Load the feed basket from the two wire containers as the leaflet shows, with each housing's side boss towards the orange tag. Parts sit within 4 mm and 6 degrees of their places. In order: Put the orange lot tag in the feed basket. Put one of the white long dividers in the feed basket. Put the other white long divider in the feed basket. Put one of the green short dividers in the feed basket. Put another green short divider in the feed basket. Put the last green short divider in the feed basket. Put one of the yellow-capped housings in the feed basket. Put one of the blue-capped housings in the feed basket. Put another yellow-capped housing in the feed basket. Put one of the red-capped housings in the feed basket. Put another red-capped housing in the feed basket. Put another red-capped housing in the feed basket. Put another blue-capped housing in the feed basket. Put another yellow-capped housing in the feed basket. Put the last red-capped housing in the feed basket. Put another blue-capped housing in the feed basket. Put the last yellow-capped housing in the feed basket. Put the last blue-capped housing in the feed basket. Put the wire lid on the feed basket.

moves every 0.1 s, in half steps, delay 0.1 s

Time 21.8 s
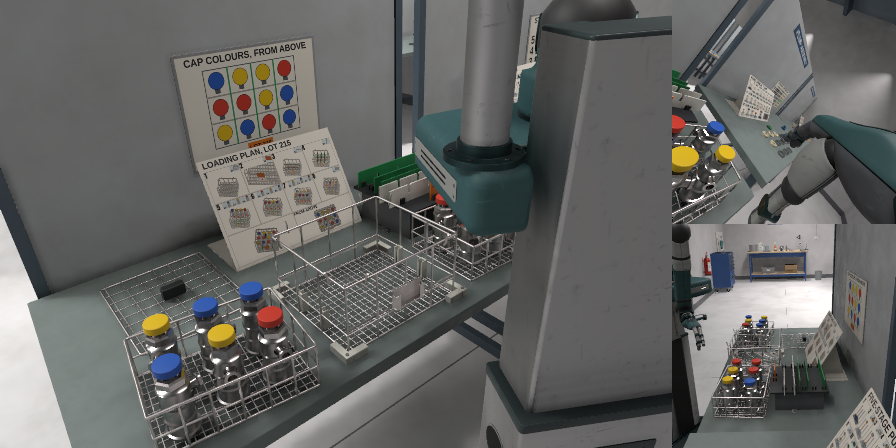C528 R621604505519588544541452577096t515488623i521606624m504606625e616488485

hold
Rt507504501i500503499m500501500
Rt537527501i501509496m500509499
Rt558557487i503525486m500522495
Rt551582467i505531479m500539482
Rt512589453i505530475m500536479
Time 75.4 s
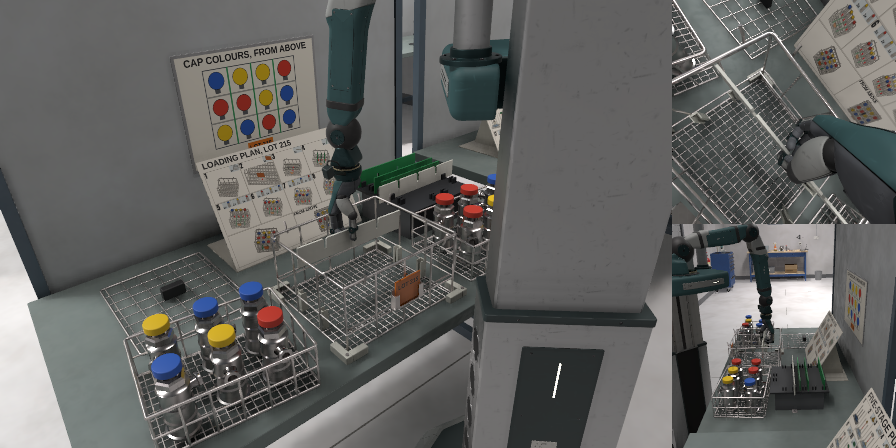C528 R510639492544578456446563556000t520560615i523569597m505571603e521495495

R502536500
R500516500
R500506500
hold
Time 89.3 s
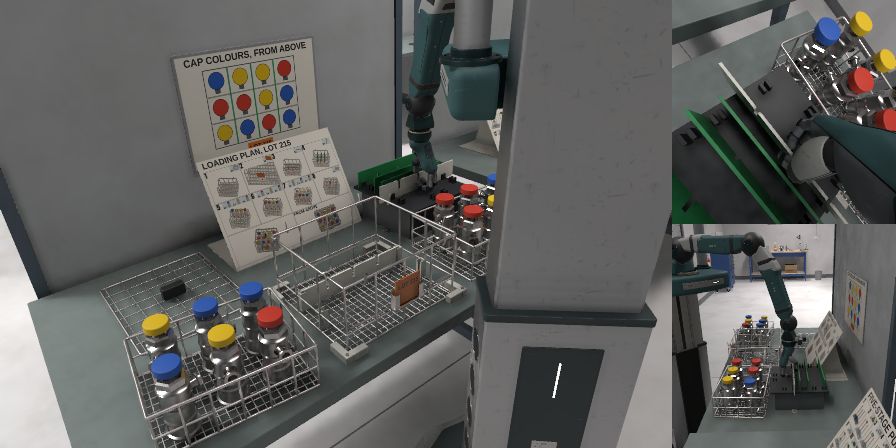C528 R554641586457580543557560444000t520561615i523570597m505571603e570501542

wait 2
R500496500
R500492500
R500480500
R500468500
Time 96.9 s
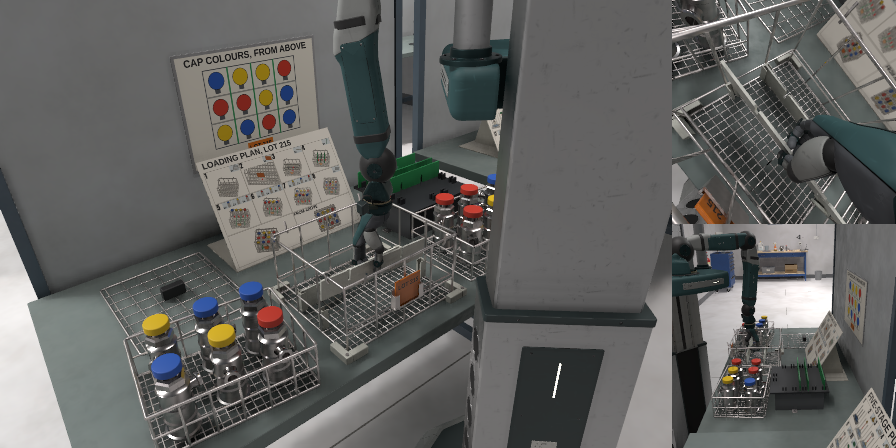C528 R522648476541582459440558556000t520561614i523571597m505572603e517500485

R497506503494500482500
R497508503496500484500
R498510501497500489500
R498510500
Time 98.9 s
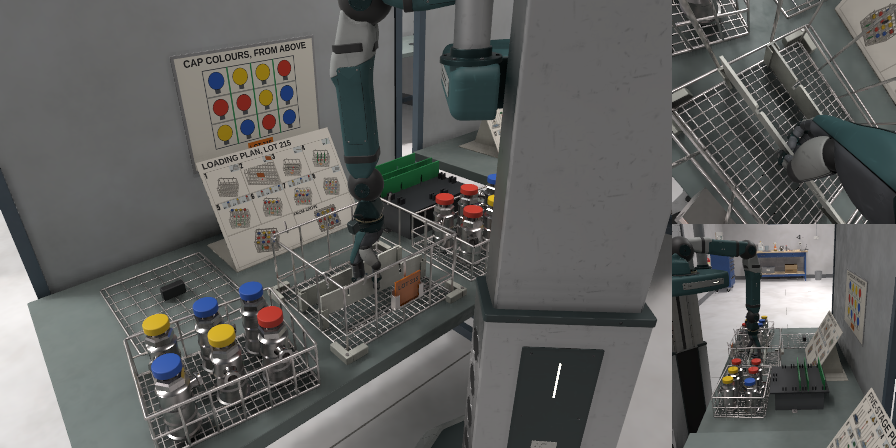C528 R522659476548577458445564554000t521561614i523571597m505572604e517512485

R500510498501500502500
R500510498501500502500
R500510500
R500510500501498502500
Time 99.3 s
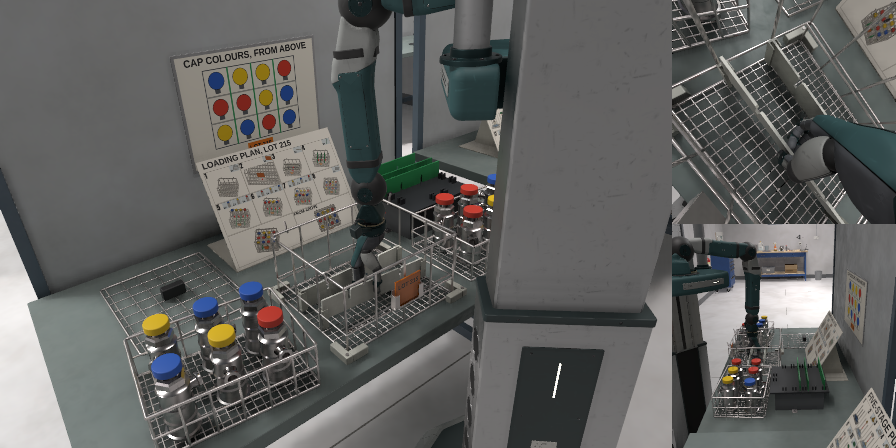C528 R522661476546578458444563554000t521561614i523571597m505572604e517514485

R500510500
R502508500500500500500
R502504500
R500502500
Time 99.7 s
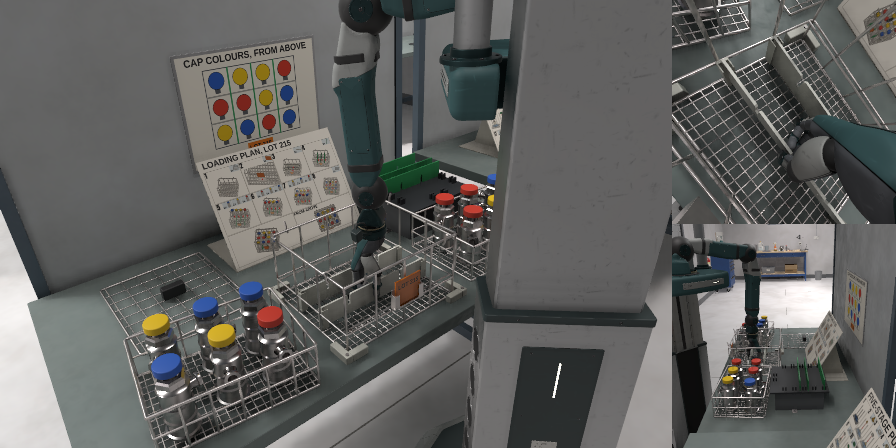C528 R522663476546578458444562554000t521561614i523571597m505572603e518516485

hold
hold
Rt496486507i500499500m500499500
hold
Rt495486507
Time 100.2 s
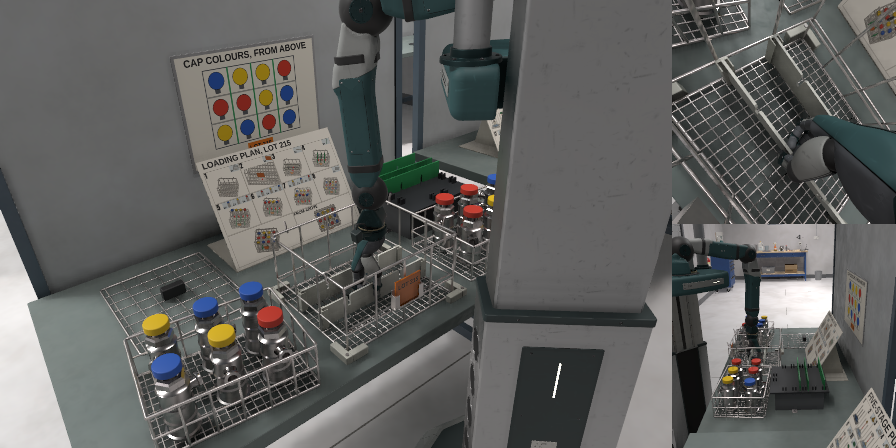C528 R521663476546578458443562554000t519557617i523570597m505571603e518516485

Rt497489504i500501500m500501500
Rt499497501
Rt501501500
hold
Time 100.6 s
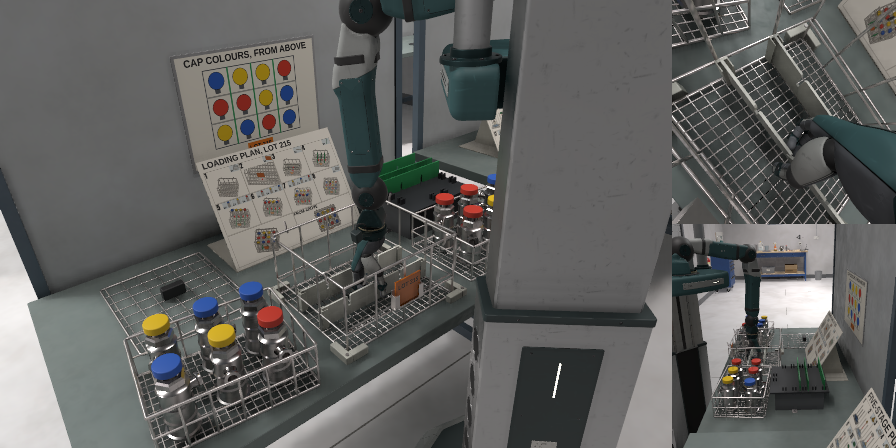C528 R521663476546578458443562554010t516546622i523571597m505572603e518516485

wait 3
R498498501
R497490503
R497482503
R500474502
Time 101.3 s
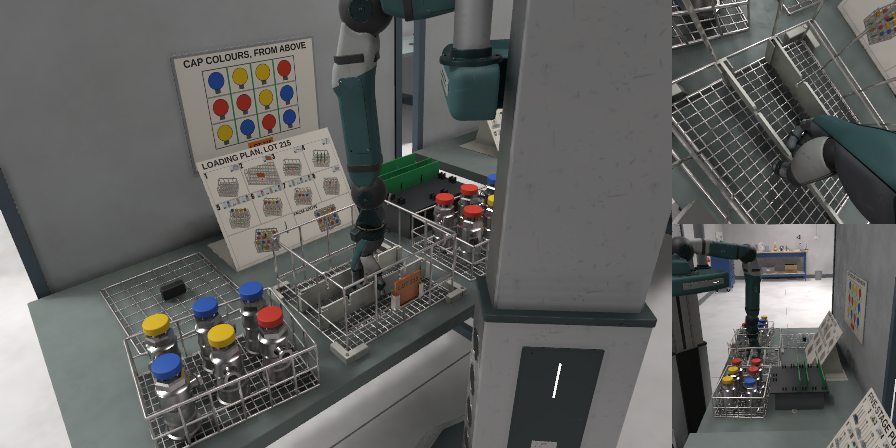C528 R521662477546578458443562554009t517547622i523571597m505572603e517514485

R500468500
R500474500
R500486500
hold
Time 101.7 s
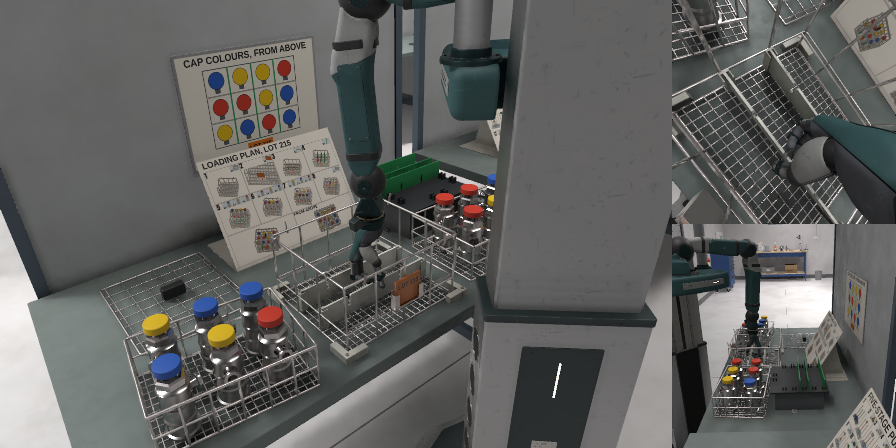C528 R521657477546579458443562554009t517547622i523571597m505572603e517509485

hold
hold
R500490500t524509496i500497501m500499500
R500478500t542522485
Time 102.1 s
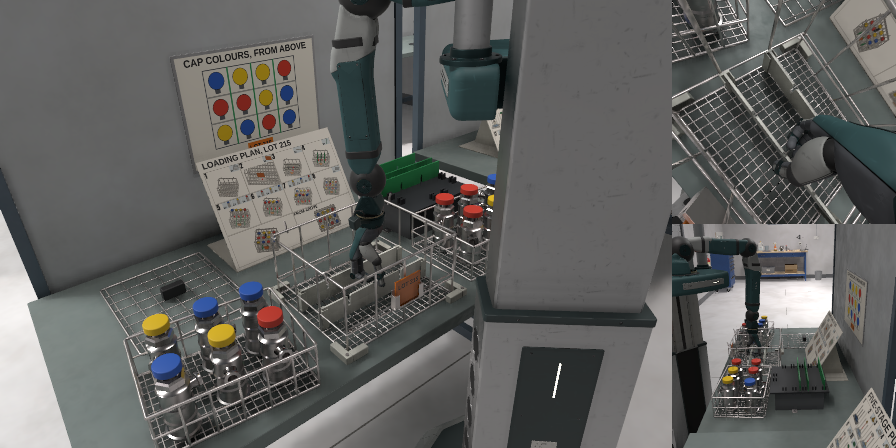C528 R521655477546578458444562554008t522548622i523571597m505572603e517508485

R500456500t544535470
R502436500500500502500t527540461
R500418500
R502408500500500502500t501517482
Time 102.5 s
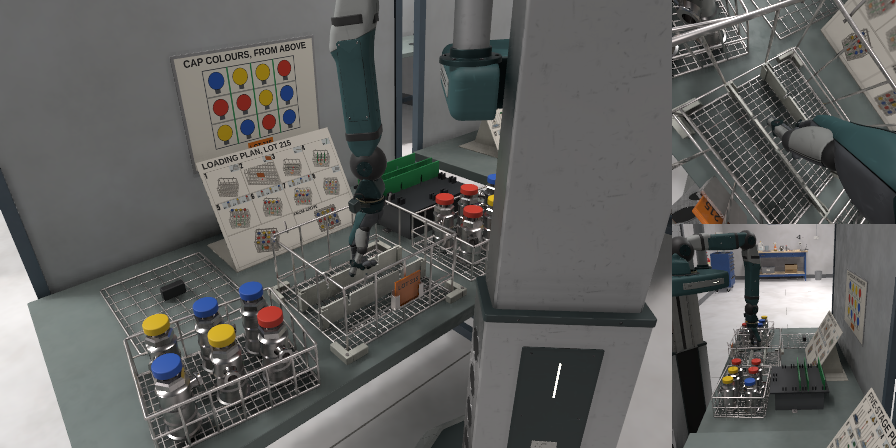C528 R521642477545579458443561555000t568589585i523568598m505571603e518494485

R502406500t497507495
R502410500500500500500t497502500
R500424500t498501501
R500442500500500500500
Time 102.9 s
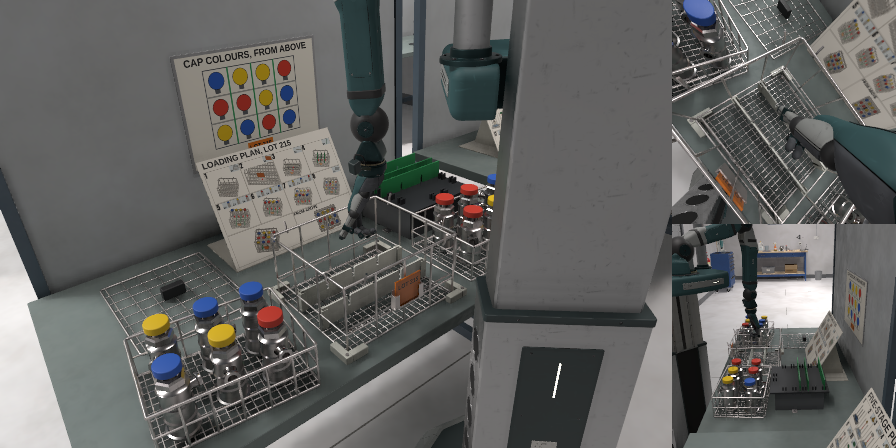C528 R521623477544580459442560555000t565595580i523568598m505571603e523476484

R500466500
R500484500
R500494500
hold
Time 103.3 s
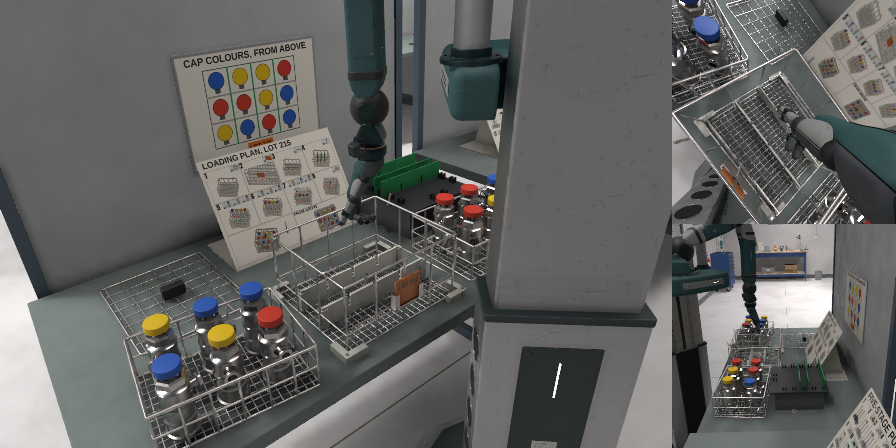C528 R521618477544580459442560555000t565596580i523568598m505571603e525471483

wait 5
Rt511490503
hold
Rt511490503
Rt510489503
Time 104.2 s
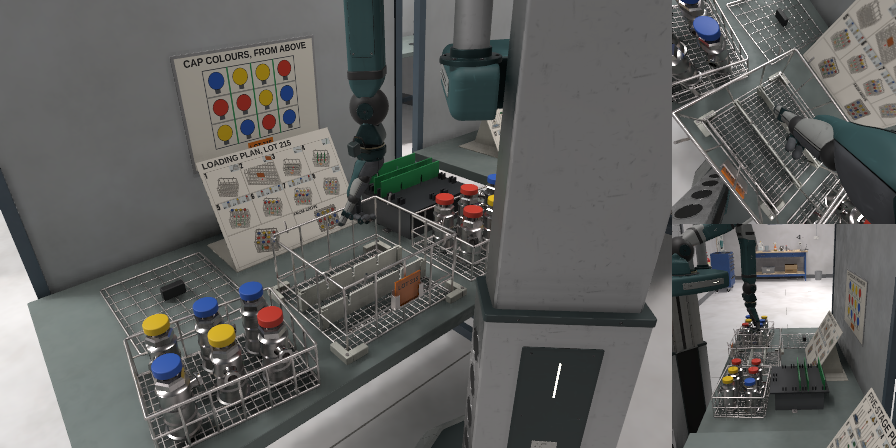C528 R521618477544580459442560555000t574588583i523568598m505571603e525471483

Rt509489502
Rt506491503
Rt506491502
Rt508489501
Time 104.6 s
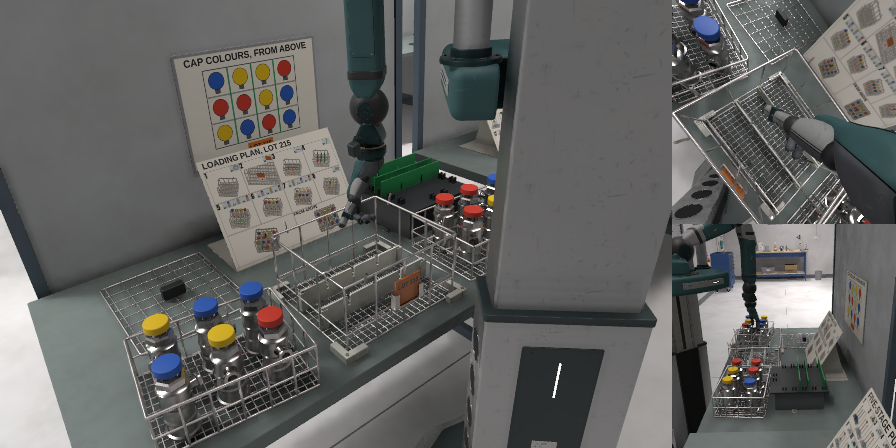C528 R521618477544580459442560555000t583577586i523568598m505571603e525471483

Rt508489501
Rt507489500
Rt506489501
hold
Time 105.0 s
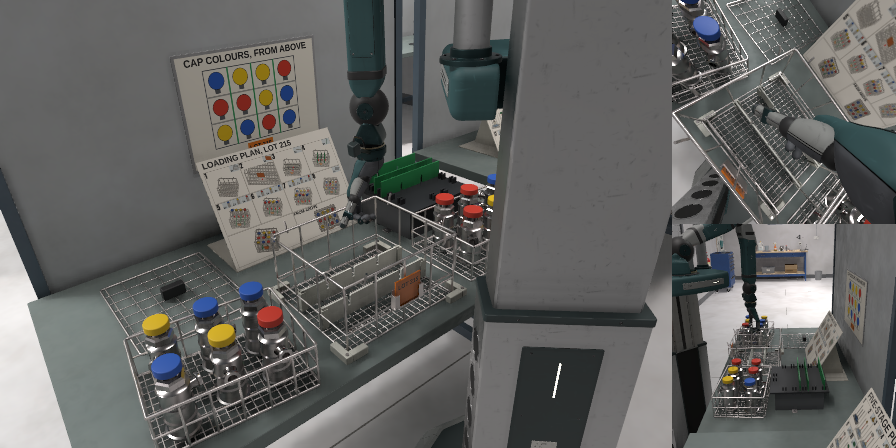C528 R521618477544580459442560555000t592564587i523568598m505571603e525471483

R500500500500502500500t503496499
R502500507500508500500t503493501
R506502516500514500500t503491501
R510500533500530500500t504489501
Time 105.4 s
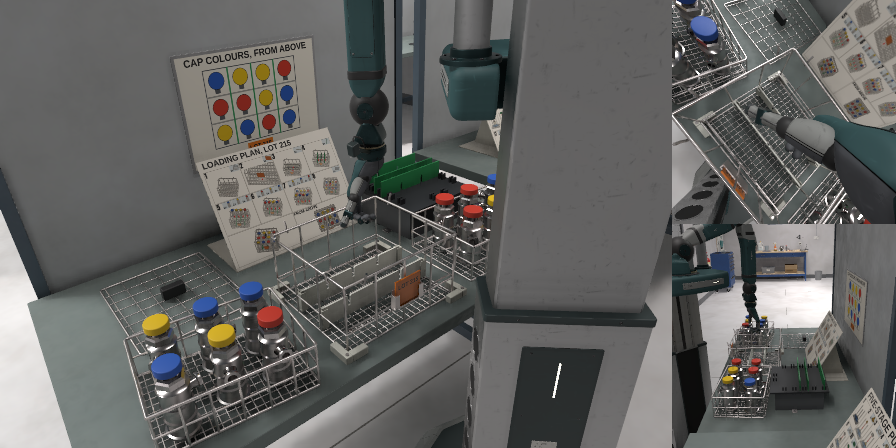C528 R521618477543580458443560556000t595557587i523568598m505571603e525471484

R515500547500544500500t503488501
R518500558500554500500t504488501
R521500563500560500500t503488501
R521500563500562500500t504488499
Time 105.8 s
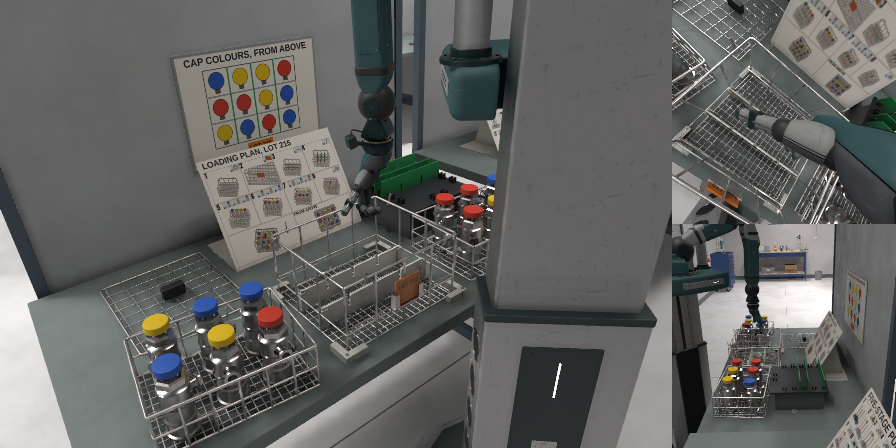C528 R524618488525580445467560573013t600542589i523568598m505571603e530471497

R521500563500562500500t501489502
R523500565500562500500t500488502
R523500565500562500500t499489503
R523500565500560500500t499487502
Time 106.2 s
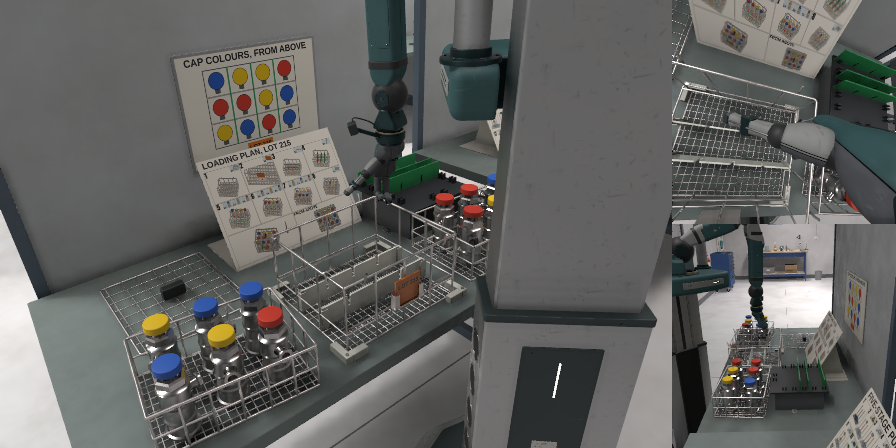C528 R528618502497580440505560580026t601528591i523568598m505571603e537471509

R523500565500560500500t498488502
R523500565500562500500t498487502
R523500565500562500500t498488501
R522500567500562500500t499488500
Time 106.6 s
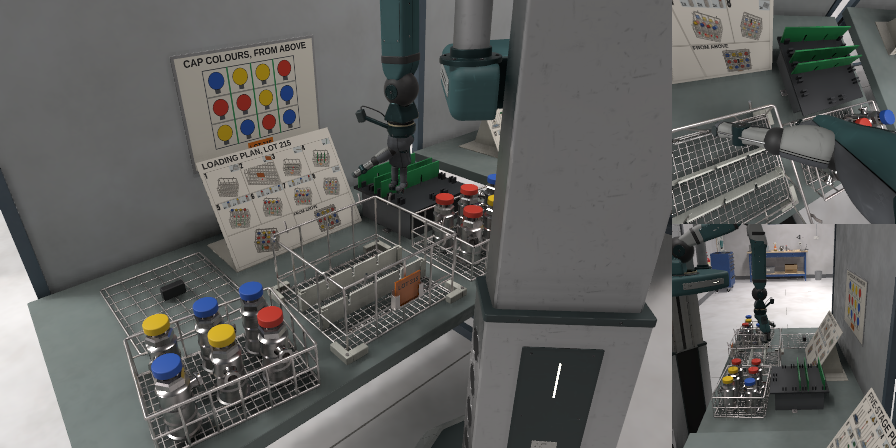C528 R532618517470580448541560569041t599513593i523568598m505571603e545471518

R522500569500562500500t497490501
R522500567502560500500t497490501
R522500569502562500500t497493502
R521500571500562500500t498493500
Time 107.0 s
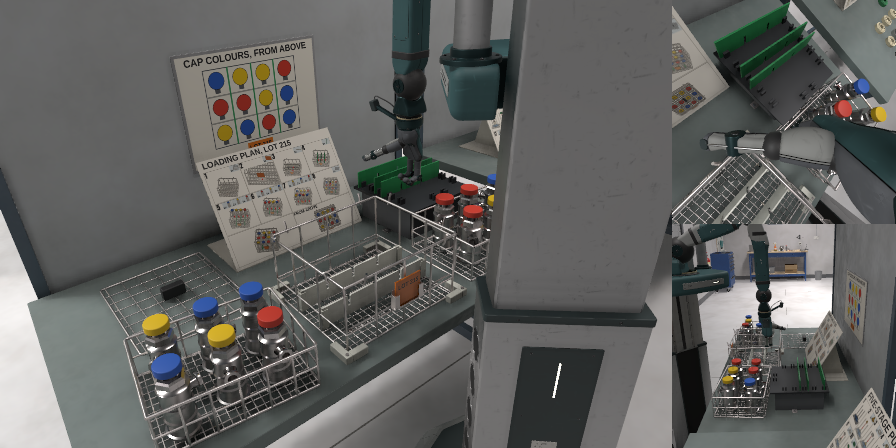C528 R536618533449580468567560543054t596501594i523568598m505571603e553472525

R521500573500560500500t496494502
R521500573500562500500t496495503
R520500575500562500500t495496504
R520500577500562500500t494497505
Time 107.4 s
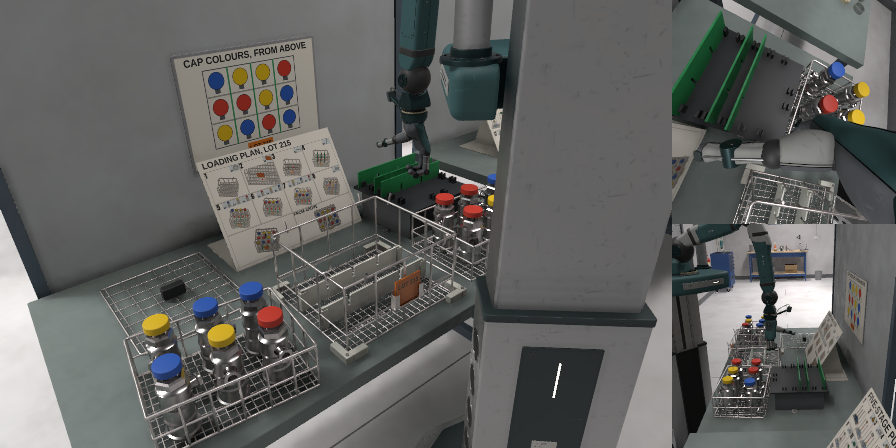C528 R540618548441580491579560512060t592495596i523568598m505571603e559473529

R519500579500562500500t494498504
R519500579502562500500t495498504
R519500579502562500500t494498504
R519500581500562500500t494499505
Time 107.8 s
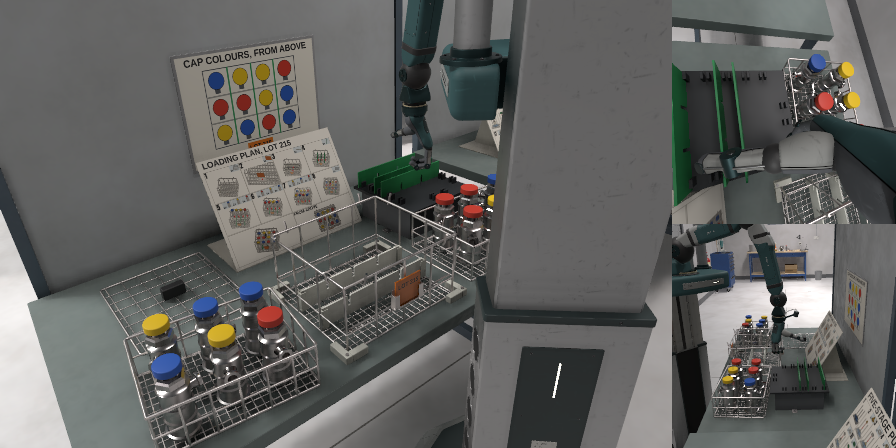C528 R545618569444580523574560470063t585491602i523568598m505571603e565477535

R519504581500560500500t494498504
R515516572500552500500t493499504
R512528561500542500500t493499504
R507540539502528500500t493498504
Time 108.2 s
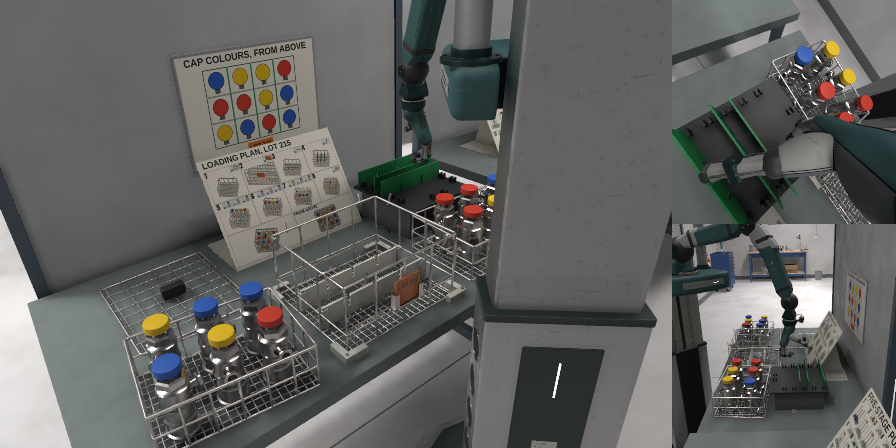C528 R549621586459580543555560442065t576490607i523568598m505571603e568485539

R506544518502514500500t490498505
R502532507t491498505
R500516502t492499504
R500506500t492499503
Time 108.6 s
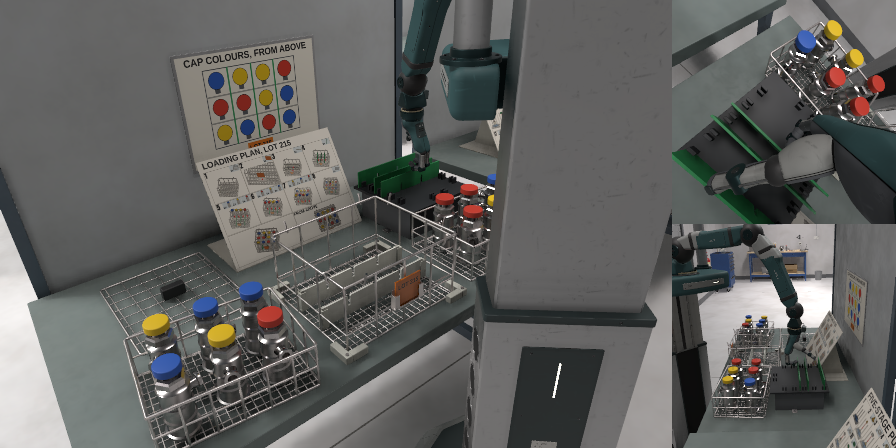C528 R550628590463580547549560437067t566487613i523568598m505571603e569493541

R500502498t493500503
Rt493499503
Rt491499503
Rt491500503
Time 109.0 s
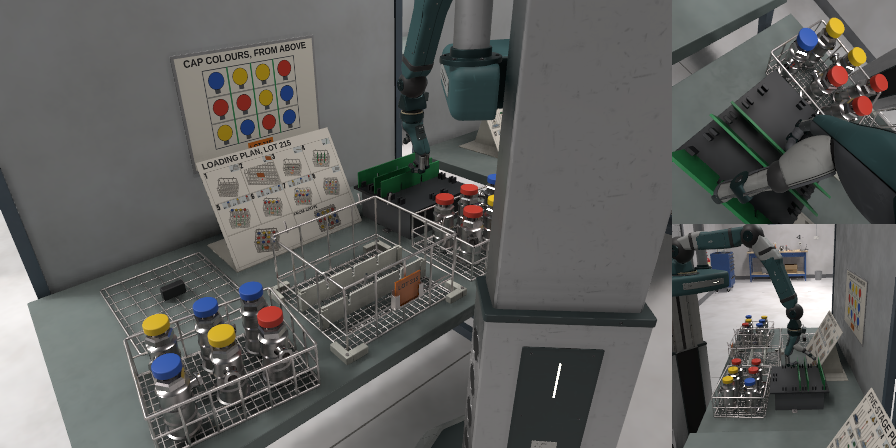C528 R550629590463580547549560437068t557486616i523568598m505571603e568493541

Rt492500502
Rt492500502
Rt491499502
Rt491500502
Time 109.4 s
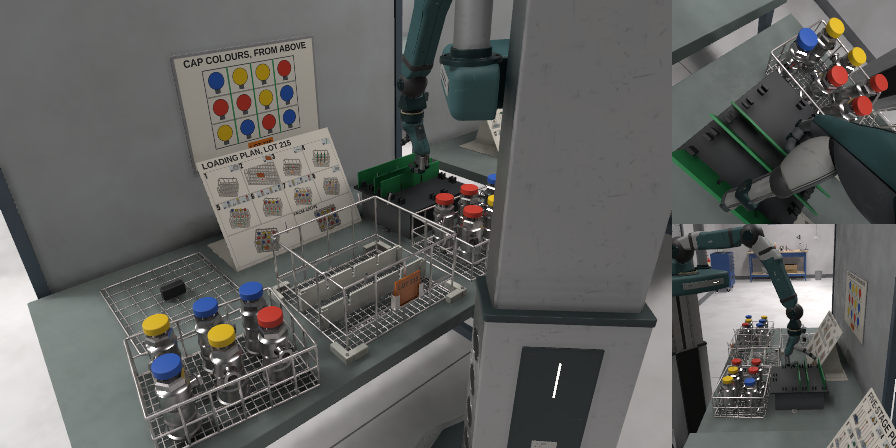C528 R550629590463580547549560437068t546486619i523568598m505571603e568493541

Rt491500502
Rt492500502
Rt491500501
Rt492501501
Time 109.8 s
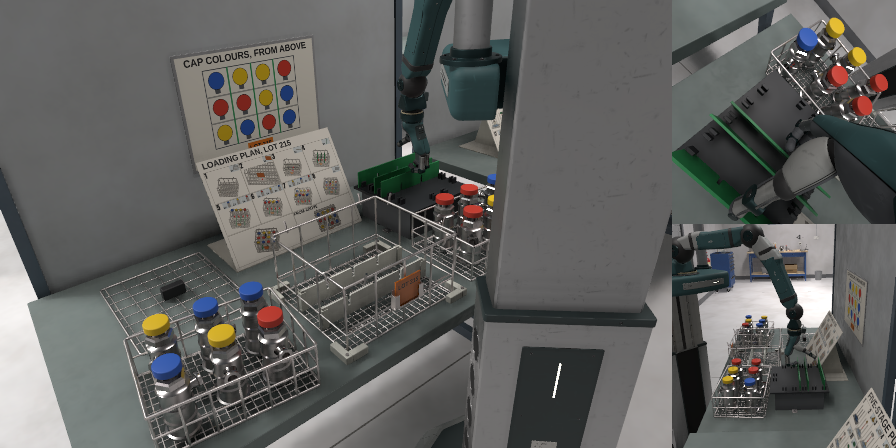C528 R550629590463580547549560437069t535486622i523568598m505571603e568493541

Rt491501501
Rt488501501
Rt489501500
Rt491501500
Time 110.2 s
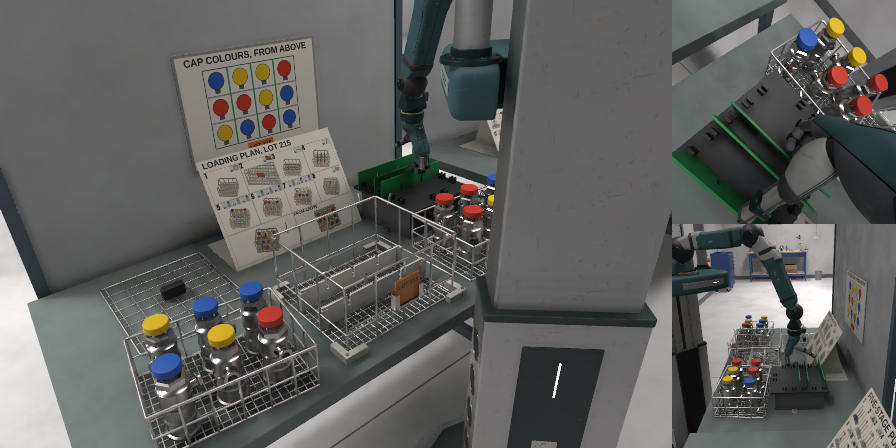C528 R550629590463580547549560437067t523487623i523568598m505571603e568493541

Rt495501500
Rt498500500
Rt499500500
Rt499506501
Rt497509502
